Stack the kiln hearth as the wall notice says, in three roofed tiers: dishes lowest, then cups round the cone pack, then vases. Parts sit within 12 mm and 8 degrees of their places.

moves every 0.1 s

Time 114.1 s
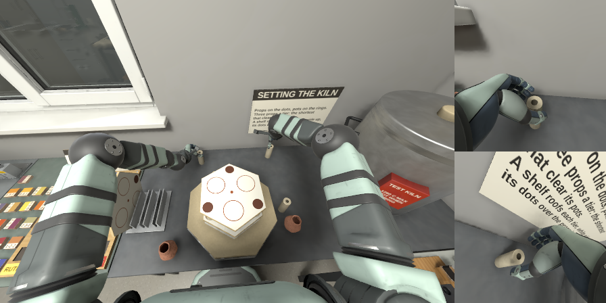C550 R558649391500600499544501590062t513502605i518577605m503577605r489577602e561566309 L462655380558572539555500416043t513488605i518433606m503433606r489433602e430565301 E496549

L499511498t500489500i500511500m500511500r500511500
L499505498t500490500i500511500m500508500r500510500
L500501499t500497500i500506500m500506500r500505500
Li500501499m500502499r500505500
Lt500493498i500503499m500503499
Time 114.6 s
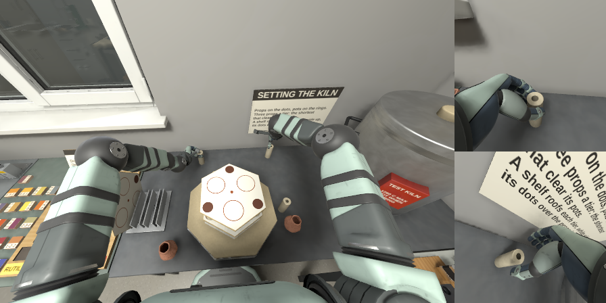C550 R559649391500600500545500590062t513502605i518577605m503577605r489577602e561566309 L462658380558571539555500416028t513482605i518442605m503441606r489445602e430568302 E496549

L500498498t501486496i499506498m500503498
L500487497500501499500t501485496i499507498m500504498
L500473493500504499500t501485496i499509498m500506498r500501500
R500498498 L503459481500512500500t500488497i500508498r500502500
L507452468500520500500t500490498
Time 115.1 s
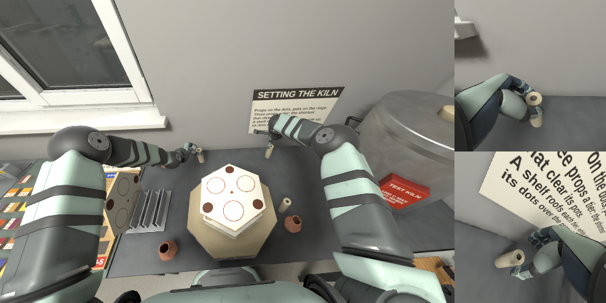C550 R558649391500600499544501590062t513502605i518577605m503577605r489577602e561566308 L463646374563571531545500411025t513480604i517443605m503441605r489447602e427559299 E496549

L509450460500526500500t500488497r500503499
L510450456500529500500t501486497i500508498
L511451456500530500500
L511451456500530499500
L512451456500530499500m501506498
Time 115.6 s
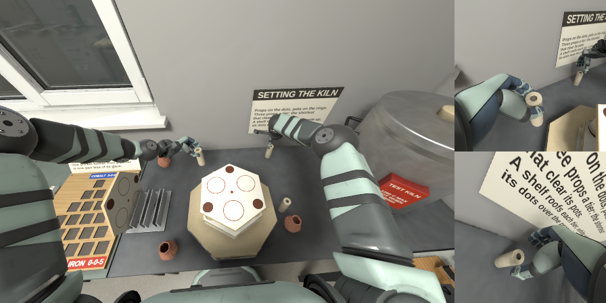C550 R559649391500600499544501590062t513502605i518577605m503577605r489577602e561567309 L469620351570571495494499400025t513480604i518443605m503441605r489448602e417538285 E496549

L512451455501531500500
L513453453500532500500
L514458452500532500500
L514471450500534500500
L515485448500535500500
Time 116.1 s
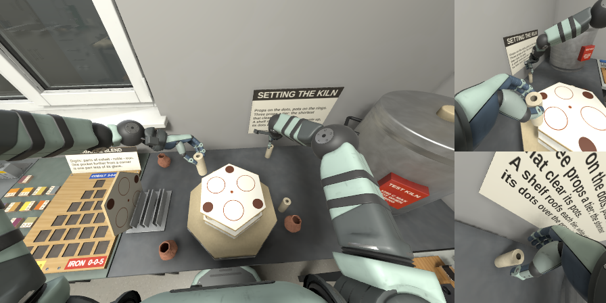C550 R559649391500600500544500590062t513502605i518577605m503577605r489577602e561567309 L476600325556571457440500420025t513480604i518443605m504441605r489448602e415526274 E496549

L516493447500535500500
L516498448500535500500
L514502454499531500500
L512505461499525500500
L508511474500516500500
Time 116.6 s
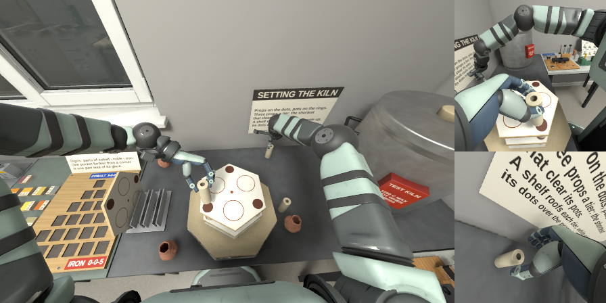C550 R558649391500600499544501590062t513502605i518577605m503577605r489577602e561567309 L482601300526571434407499463025t513480604i518443605m504441605r489448602e421525276 E496549

L504516486500509500500
L502515494
L501511497500501500500
L500506498
hold
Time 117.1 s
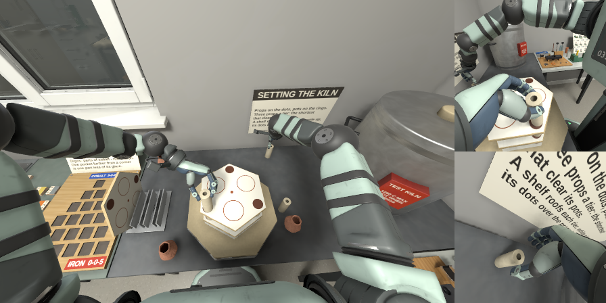C550 R559649391500600499544501590062t513502605i518577605m503577605r489577602e561567309 L482607298522570433405499468025t513480604i518443605m504441605r489448602e424527280 E496549

hold
hold
R501509498i500498500m500498500r500498500 L500501498505500501500t501489498i499506499m500505499
R502519497t500504500i500494500m500495500r500495500 L500502497508500503500t500496500i500502500m500502500r500501500
R502521497t500507500i500491500m500492500r500492500 L500501497506500502500t500501500i500499500m500499500r500499500
R501516498t500510500i500489500m500490500r500490500 L500498498
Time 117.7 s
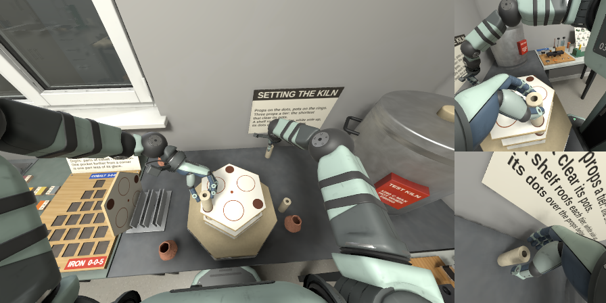C550 R559655391500600499545501590054t513505605i518571605m503572605r489572602e561571310 L482608297521576438405500468027t512481605i518442605m504440606r489448602e426524278 E496549

R499509498t500510500i500489500m500489500r500489500 L500496498i500499500r500498500
R499504498t500510500i500489500m500489500r500489500 L499493499t500501500i500499500m500499500r500498500
R500501498t500510500m500489500r500489500 L499481499t500503500i500497500m500497500r500496500
Rt500510500i500495500m500494500r500495500 L498471500501499501500t500506500i500493500m500493500r500491500
Rt500500499i500499500m500500499r500496500 L494474505501497502500t500509500i500490500m500491500r500488500
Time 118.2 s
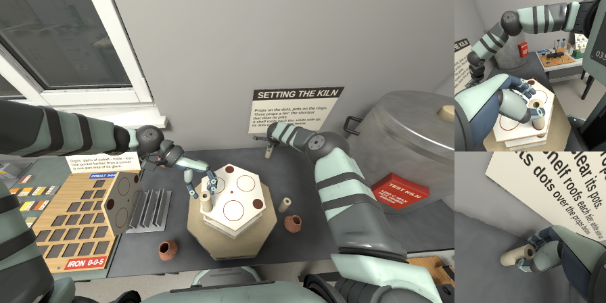C550 R559658391500600499544500590026t513519605i518557605m503557606r489557602e560573310 L482601297521576439405500467034t512484605i518439605m504437606r489443602e425521273 E496549

R500496498t500503498i500497499m500499498r500497500 L488485512502494503500t500510500i500488500m500489500r500487501
R498486497t501509497i500494498m500497498 L477504524503489505500t500511500i500488500m500489500r500485500
R494473494500499500500t501510498 L468519533505484508500t500510500i500490500m500490500r500486500
R484463484500496500500t500507499i500496499e510468494 L463528538506482509500m500494500
R474458473500493499500e512461490 L462530540507481510500
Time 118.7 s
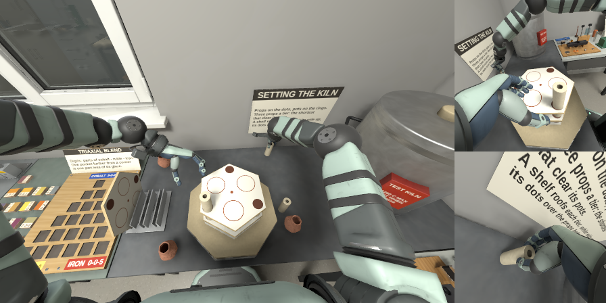C550 R556649388500600499542501591024t513520604i518556605m503558605r489554602e563564308 L469604312524583450416493447065t512499605i518422606m504421606r489422602e422521271 E496549

R467457465500491499500t500508498 L461531541507480511500
R464459462499490500500t501509498i499495499m501497499 L461531541507480511500
R462460461499490500500t501510498m501496499 L460532542508480510500
R462460461499490500500t501512497i500492498m500494499r500499500 L460532543508480510500
R462461461499490500500r500497500 L461531542507480510500
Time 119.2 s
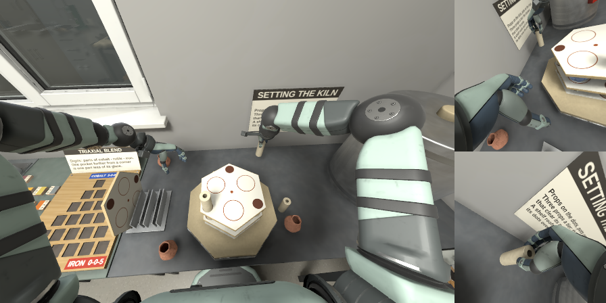C550 R537627369501600500525500597023t513521604i518556605m503558605r489553602e567542300 L448622336523593470443488419067t512500605i518421606m504421606r489421602e422528280 E496549

R462461461499490500500i500491498m500493498 L462531542507480510500
R461460460500490500500 L462532543507479511500
R462461460500490500500 L463531542507479511500
R461462460499490500500 L463531542508480511500
R461466460499490500500 L464531542508480510500
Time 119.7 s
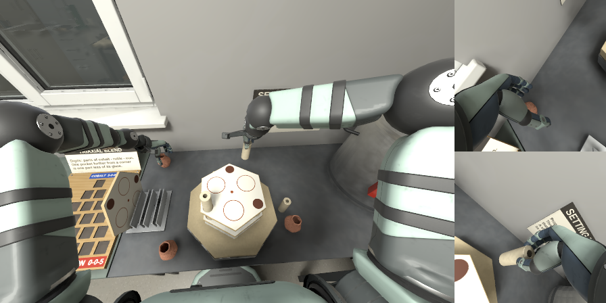C550 R516606348501600500507500600023t513520604i518555605m503557605r489551602e562526289 L426639360511599488479491403067t512500605i518421606m504421606r489420602e423542291 E496549

R464479463499491500500e487488489 L467529539507482509500
R469494468500492500500 L472525534506484508500
R480507478500494501500 L480518525504488506500
R490514488 L488512516503492504500
R497514494 L495505508
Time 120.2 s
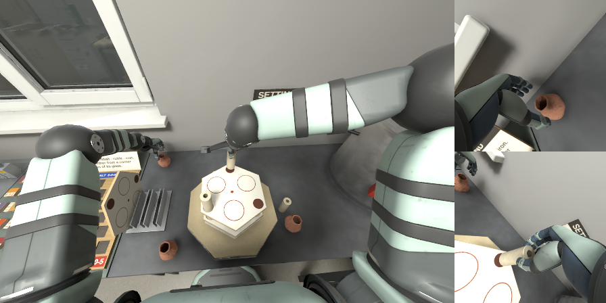C550 R502604335501600500494500600023t513520604i518555605m503557605r489551602e557523286 L412651377500600499505499400067t512500605i518421606m504421606r489420602e425558298 E496549

R499510497 L500501502501498501500
R500505498500499500500
hold
hold
hold
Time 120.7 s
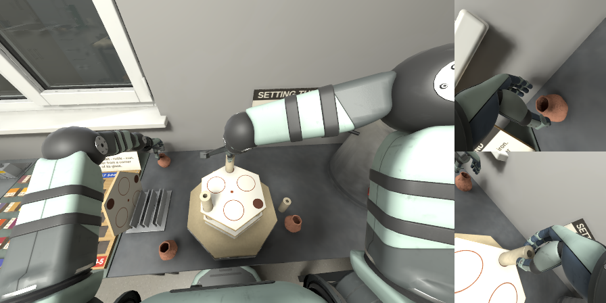C550 R502607334501600500494501600023t513520604i518555605m503557605r489551602e555524287 L412652378499600499507499400067t512500605i518421606m504421606r489420602e425559299 E496549

hold
R502500499
R503500499
L502498499
hold
hold
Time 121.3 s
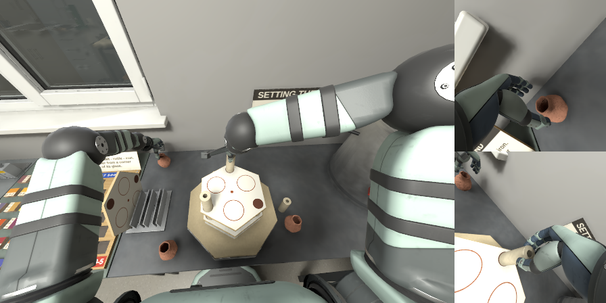C550 R502607334501600499494501600023t513520604i518555605m503557605r489551602e556524287 L412651378499600499507499400067t512500605i518421606m504421606r489420602e425559299 E496549

hold
R500500501500500499500t500506499i499496499m500497499 L501507498t500497500i500503500m500503500r500503500
R501501502t501500500i500499500m500499500 L501515497t500494500i500506500m500506500r500507500
R501501501500500499500t500499500i500501500m500501500r500501500 L500517497500501500500t500491500i500509500m500509500r500510500
R501499500 L500513499t500489500i500510500m500511500r500511500
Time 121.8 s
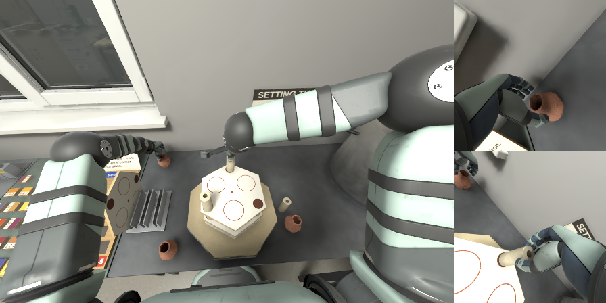C550 R502608335502600499494501600026t513518604i518556605m503557605r489551602e555524287 L412657377499600499506499400053t512493605i518429606m504428606r489429602e425562299 E496549

R501497499t499500500i500501500m500502500r500502500 L501509499t500489500i500511500m500511500r500511500
R501492498t500499500i500501500r500502500 Lt500490500i500511500m500511500r500511500
R503481498500500500500t500495500i500505500m500505500r500506500 Lt500490500i500505500m500506500r500505500
R506471497498498499500t500492500i500511500m500509500r500510500 L501499498t500502500i500503500m500501500r500505500
R514471494494494496500t500490500i500513500m500511500r500515500 Lt501496499i499503499m500502499r500504500
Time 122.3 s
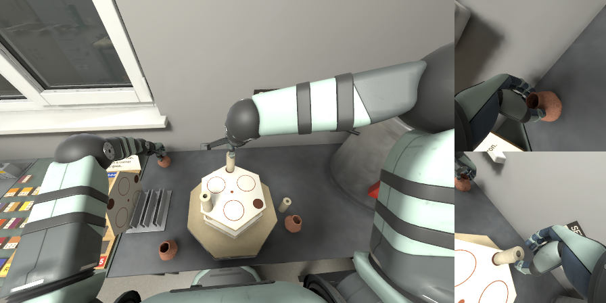C550 R504599335504600497491503600039t513512604i518564605m503565605r489559602e557521284 L412659377499600499506500400036t512486605i518438606m504437606r489441602e425565300 E496549

R524480491489489494500t500489500i500513500m500512500r500518500 L501497498t501490498i499507498m500504498
R535498488484483494500t500490500i500511500m500510500r500514500 L503487497501500500500t501484497i499508498m500505498
R543514486481478495500t500494500r500509500 L508474495503500500500
R549525484481474499500 L520465485508500501500t501484497i500509499m500506499r500502500
R550530482482471503500e553529504 L532461473514500501500t501485497
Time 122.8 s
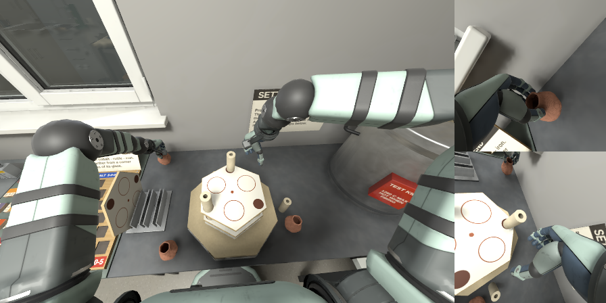C550 R525603327516594471457533584062t513502604i518577605m503576605r489577602e577524281 L418648373499600508506508400033t512484604i518439605m503438605r489444602e427554297 E496549

R549532481486470508500 L541462465516500501500i500510498
R547532482489470511500 L545464462516500501500
R545537483493471514500 L546465462514500501500
R543543484497472516500 L545465462512500501500
R538549485500476516500 L544466463508500501500
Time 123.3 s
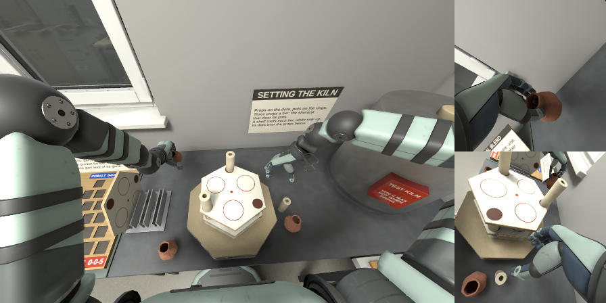C550 R548624318511593465414526544062t513502604i518577605m503576605r489577602e603544277 L441629355497594534505534406033t512485605i518440605m503438606r489445602e438530286 E496549

R533553487503480516500 L544466463505500500500
R528550488504484514500 L544465464501500500500
R524543489505487512500 L544465465497500500500e537472459
R518532491504490509500 L543466465493500499500e519473456
R511521494503493506500 L542466465490500499500e497477460
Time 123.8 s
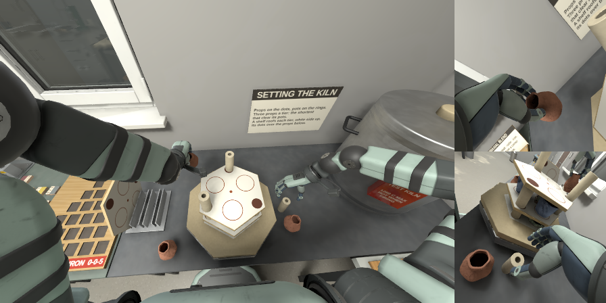C550 R559647313496596472402502521062t513502604i518577605m503576605r489577602e613561273 L464610336497595531505531405033t512485605i518440605m503438606r489445602e455514266 E496549

R504509497502497503500 L543468465487500499500e480483470
R500502499501499501500 L544473466484500499500e475491484
L541485469483500499500e480500502
L536498473484500499500e489507517
L524509482489500499500e496510523
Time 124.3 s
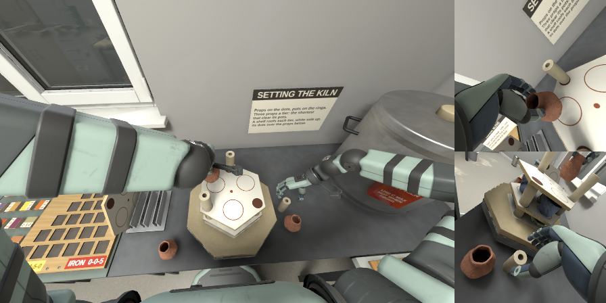C550 R561648313495596473402500520062t513502604i518577605m503576605r489577602e614562273 L486603320498600504506504400033t512485605i518440605m503438606r489445602e446510261 E496549

L513515490494500499500e503510520
L504515495
L501511497
L500505498
L499502498
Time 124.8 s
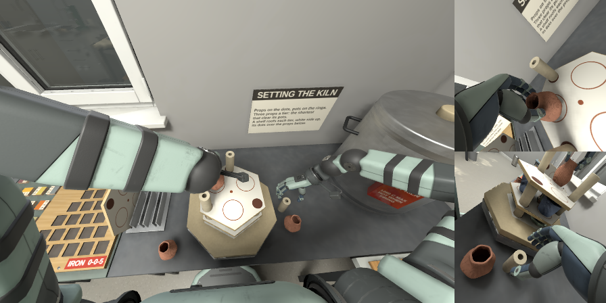C550 R561648313495596473402500520062t513502604i518577605m503576605r489577602e614562272 L488608318499600501506501400033t512485605i518440605m503438606r489445602e448513267 E496549

L499500499
hold
hold
hold
R498499499 L498500499
L497500499
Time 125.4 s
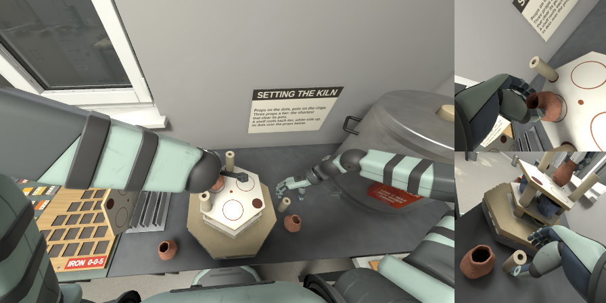C550 R560648313495596473402500520062t513502604i518577605m503576605r489577602e614562272 L488609318499600501506501400033t512485605i518440605m503438606r489445602e448513267 E496549

R498499499
hold
hold
hold
R499509498t500505500i500497500m500496500r500497500 L500501499t500492499i500505499m500503499
R500519499t500508500i500493500m500493500r500494500 L500503500t499500500i500501500m500501500
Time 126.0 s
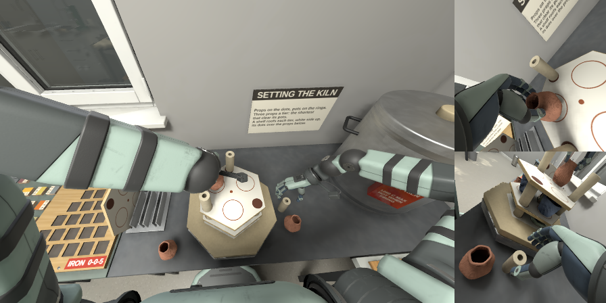C550 R560650313495596473402500520061t513502604i518576605m503576605r489576602e614563273 L488609318499600501506501400033t512485605i518439605m503438606r489445602e448514267 E496549

R500521499t500511500i500490500m500490500r500491500 Lt500501500i500499500m500499500r500499500
R500516499501500500500t500512500i500489500m500489500r500489500e499510505 L499499500499500500500m500499500
R499510499t500512500i500489500m500489500r500489500 L499496499t501500500i500499500m500498500r500498500
R499504498t500510500i500489500m500489500r500489500 L498492499t500501500i500499500r500498500
Rt500508500i500495500m500495500r500494500 L496484498500501499500t500504500i500495500m500495500r500494500
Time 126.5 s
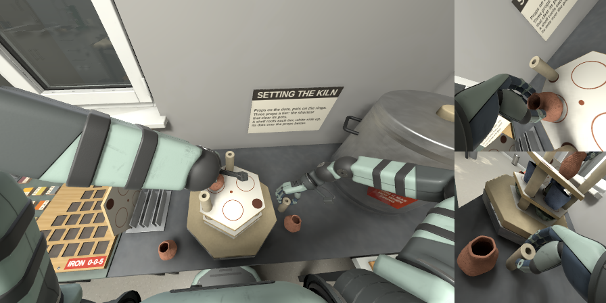C550 R560657312495596474402500520028t513519604i518560605m503560605r489561603e613566276 L488608318499600500506500400037t512487605i518438606m503436606r489443602e447513267 E496549

R499499499t500502500i500495500m500495500r500494500 L493479499500502499500t500507500i500491500m500492500r500489500
Rt500503499i499498499m501499499r500495500 L483487499499505497500t500509500i500489500m500490500r501487500
R499497499t500508498i499494499m501497499 L471500499498509496500t500510500i500489500m500490500r500485500
R498486499t501514496i499493498m500497498 L458516497497514494500t500508500i500491500m500492500r500487500
R496471499500499500500 L450527494496517492500
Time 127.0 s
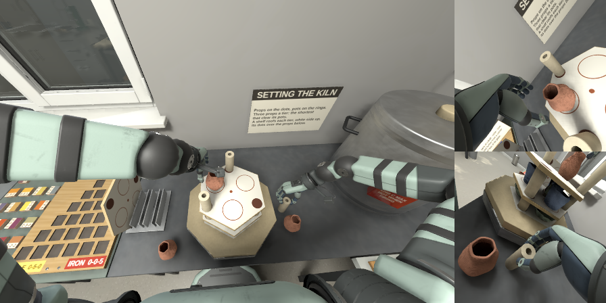C550 R560655312495596474402500520025t513520604i518557605m503558605r489554603e613565275 L476606318505600496492497400063t512498605i518423606m503423606r489425603e426515264 E496549

R491453496500497500500t501514497i500491498m500494499r500497500 L447535488495519490500
R485441493500494499500m501493499 L449537482495521490500
R478437490500491499500t500513497 L454538474495522489500e420567474
R473438488500489500500 L460539469495523489500e435568466
R469441487499487500500 L467539464495523490500e453564464
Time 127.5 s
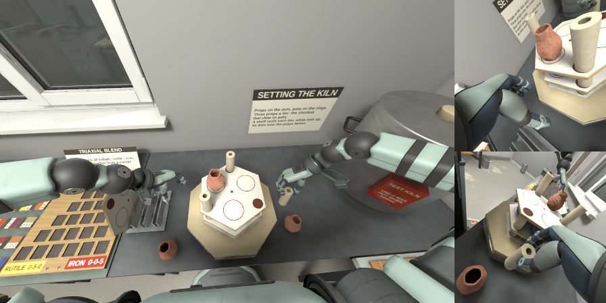C550 R552626309498597474400500507024t513521604i518557605m504557606r489551603e613553269 L453626307520596481454492412067t512501605i518421606m503421606r489421602e383545255 E496549

R467443487499486500500 L473539459495522490500e468555465
R465446486500485500500 L480538454495522490500e479548468
R464453485500485500500 L487535452496521490500
R462470484499484500500 L492530454496518492500
R462489485499484501500 L496524460497515494500
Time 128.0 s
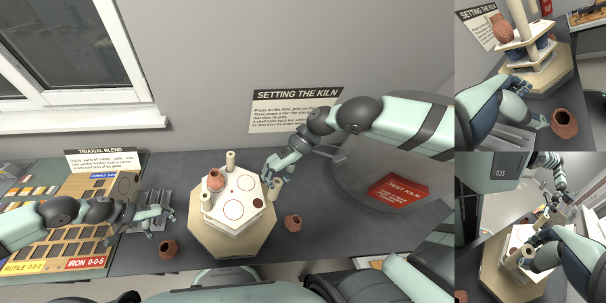C550 R533601302507596474402501479024t513521604i518557605m504557606r489551603e603539274 L444645283528589463423497436067t512501605i518421606m503421606r489421602e372571238 E496549

R473505490500489501500 L499517469497511496500
R486514495500494501500 L500511479498507497500
R495515497e496507511 L501505489
R500512497
R501506498
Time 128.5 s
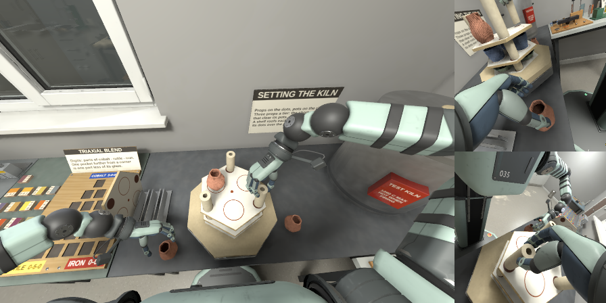C550 R525606299509596475405500468024t513521604i518557605m504557606r489551603e597539281 L444651273528586457416500445067t512501605i518421606m503421606r489421602e371576235 E496549

hold
hold
hold
hold
R502500500
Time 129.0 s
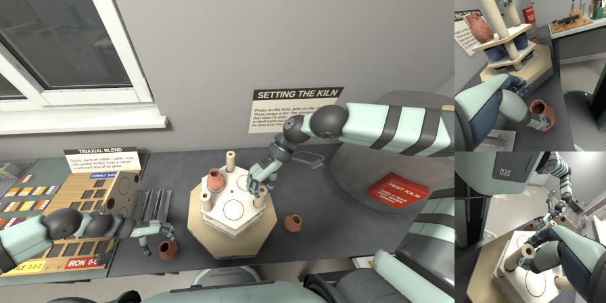C550 R525607299509596475405500468024t513521604i518557605m504557606r489551603e597540281 L444651273528586457416500445067t512501605i518421606m503421606r489421602e371576235 E496549

R503500500
hold
hold
hold
R502501498503499503500t501507499i500496499m500497499 L501508499t501498500i499502500m500503500r500503500
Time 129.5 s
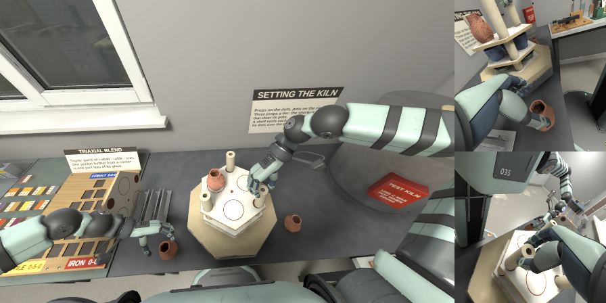C550 R525607300509596475405500468024t513521604i518557605m504557606r489551603e597540281 L444651273528586457416500445067t512501605i518421606m503421606r489421602e371576235 E496549

R503502497505499506500t499500500i500499500m500499500 L502516499t501494500i499505500m500506500r500506500
R503501497503500505500t500499500i500501500m500501500r500501500 L502518499t500491500i500509500m500509500r500509500
R502499499 L502514499t500490500i500510500m500511500r500511500
R500497499t500500499i500501500m500502500r500502500 L500509499t500490500i500510500m500511500r500511500
R500493499t500499500i500502500r500502500 L499505499t500490500i500510500m500511500r500511500
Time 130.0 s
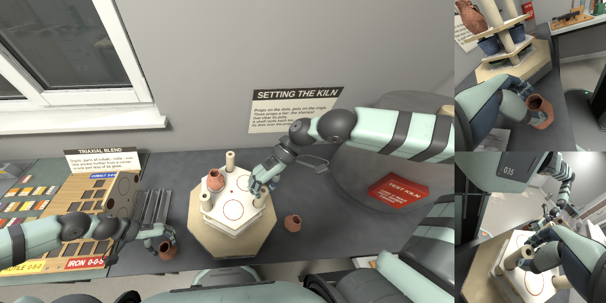C550 R526607299503598479405496468027t513519604i518558606m503559606r489552603e601541278 L444658273527586457416499445044t513490605i518432606m503434606r489434602e372572244 E496549

R501481500t500496500i500505500m500505500r500506500 Lt500490499i500510499m500506499r500505500
R505472505500502500500t500493500i500508500m500508499r500510500 Lt500494500i500506500m500501499r500506500
R516475516500505500500t500490500i500510500m500510499r500514500 Lt500500499i500501500m500503499r500505500
R526486527499508499500t500489500i499511500m500510499r500517500 L501497499t500495499i500504499m500505499r500505500
R532505530498510499500t500489500i499511500m500510500r500516499 L502486500t501489498i500507498m500507499
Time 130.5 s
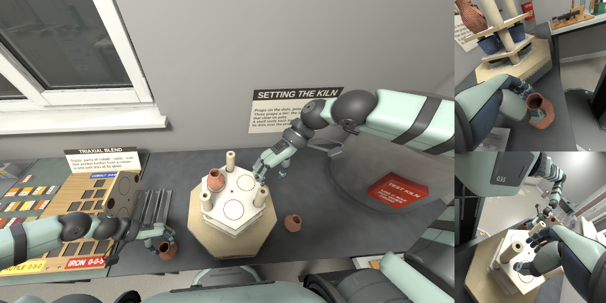C550 R532597306502598478403496474048t513509604i518570606m503570605r489567603e602538275 L444659273528586458416500445035t513487604i518439606m503438606r489443602e373572245 E496549

R535523526499511499500t500490500i500510500m500509500r500512499 L504471501500501500500t501484497i500508498
R537541517499512499500t500494500 L511454502500502500500
R537552508499513498500e517525499 L519442504500503500500t501484497i500508499m501507498r500502500e500490492
R536557497499513498500e521530494 L524437506500503500500
R535558488499512499500e523531488 L525437508500503501500
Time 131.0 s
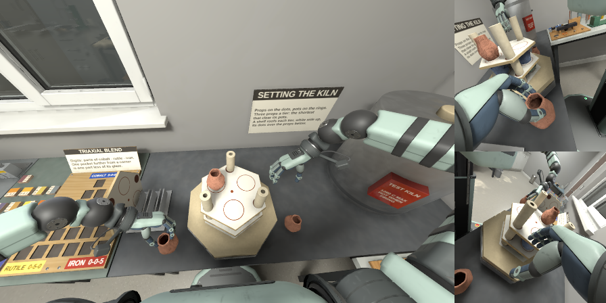C550 R550619314499597475400498497067t513500604i518579606m503579605r489579602e609548273 L451634276526586457415500448033t513485604i518441606m503439606r489446603e372567239 E496549

R533556479499511499500e525532481 L525438508500503500500i499508498e509464512
R530553471499511498500 L526438507500503499500e509474512
R524546468500510498500 L525438507499503499500m500507498r500502499e510475513
R519539469500508499500 L525437508499503500500e513472516
R513529476500505499500 L526437509500503500500e516468514
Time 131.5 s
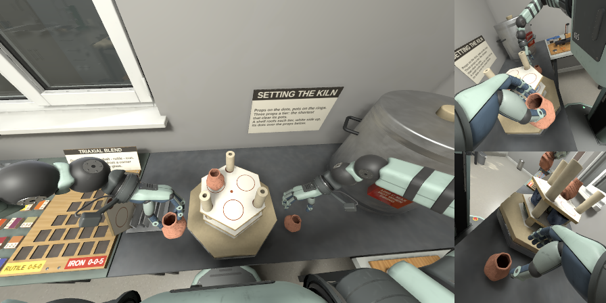C550 R564646300495597474401500516067t513500604i518579606m503579605r489579602e621567260 L464601281522587455412499453033t513485604i517441605m503439606r489447602e378551245 E496549

R508520484500503499500 L528439509500503499500
R504509492500502500500 L533449512500504499500
L540463514500505499500
L549485517500506499500
L555506519500507499500
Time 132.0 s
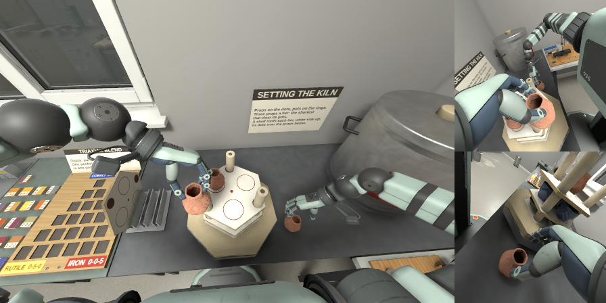C550 R567651296495596474402500519067t513500604i518579606m503579605r489579602e623572255 L484579288519587454408499461033t513485604i517441605m503439606r489447602e393533259 E496549

L550527518500506499500
L541541514500504499500
L526548509500503499500
R498499498 L513547505
L504538502501500500500
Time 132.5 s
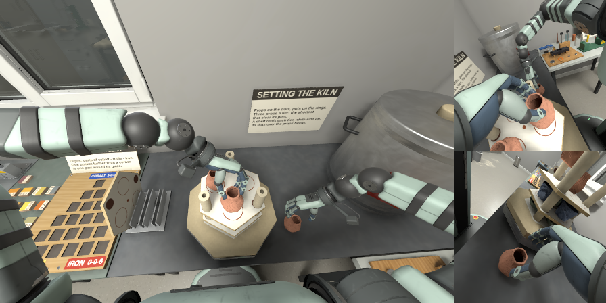C550 R566651295495596474402500519067t513500604i518579606m503579605r489579602e622572254 L503599295515586451405499469033t513485604i517441605m503439606r489447602e411533279 E496549

L501527499501500500500
L500518499
L499512499
L499506499
Lt499484497
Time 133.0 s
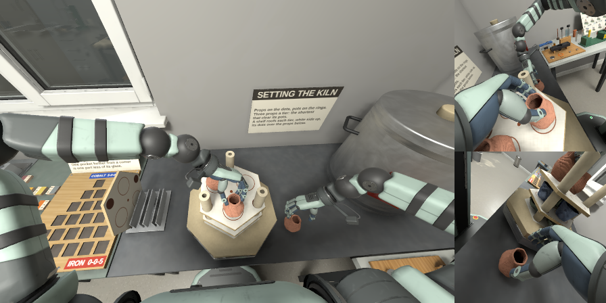C550 R566651295495596474402500519067t513500604i518579606m503579605r489579602e623572254 L504608295515587452405499469033t513485604i517441605m503439606r489447602e414537284 E496549

hold
hold
hold
hold
R499498498 L498499500
hold
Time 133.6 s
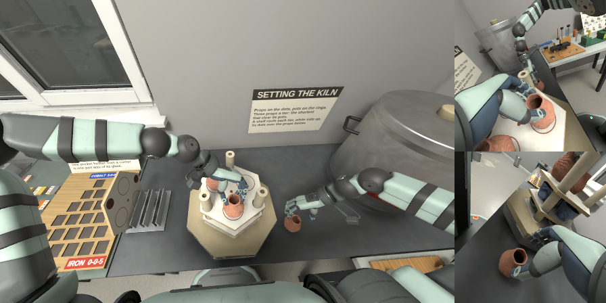C550 R566651295495596474402500519067t513500604i518579606m503579605r489579602e623572254 L504608295515587452405499469033t512485604i517441605m503439606r489447602e414537284 E496549

L498500499
hold
hold
R499508499t500502500m500498500r500497500 L499501500501500500500t501488498i500506499m500505499
R498516499t500505500i500497500m500495500r500494500 L499502500t500496500i500502500m500502500r500501500
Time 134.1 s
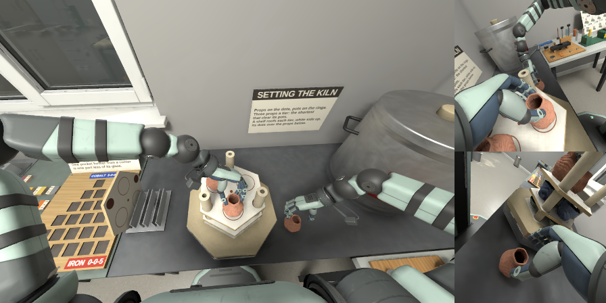C550 R566653295495596474402500519066t513500604i518579606m503578605r489577602e622572255 L503609295515587453405499469033t513486604i517441605m503439606r489447602e414537284 E496549

R499517498t500509500i500493500m500492500r500491500 L499501500501500500500t500501500i500499500m500499500r500499500
R499514498500500499500t500511500i500490500m500490500r500490500
R499509499t500511500i500490500m500489500r500489500 L499496499i500499500m500499500r500498500
R500503499500501500500t500511500i500490500m500489500r500489500 L499492498t500501500i500499500m500499500
R500500499t500510500i500490500m500489500r500493500 L498481499500499500500t500503500i500497500m500497500r500497500
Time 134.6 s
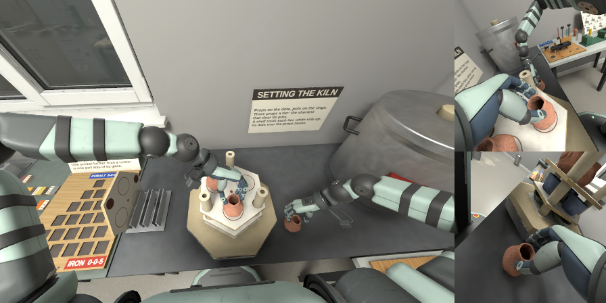C550 R566659295495596474402500520037t513515605i518565606m503563606r489562602e621571259 L503607295515587453405499468037t512488605i517439606m503437606r489445602e414536283 E496549

Rt500508500i500494500m500495500r500495500 L496470499499498502500t500506500i500492500m500493500r500491500
Rt500497500i500494500m500500499r500496500 L488472501496493506500t500508500i500489500m500491499r500486500
R499498499t500503499i499496499m500497499r500495500 L479479503493487510500t500508500i500489500m500490499r501486501
R499488501t500510498i499494499m500495499 L469487505491481514500t500505500r500488500
R498475505t501516497i499494498m500495499 L462492506489476518500t500502500
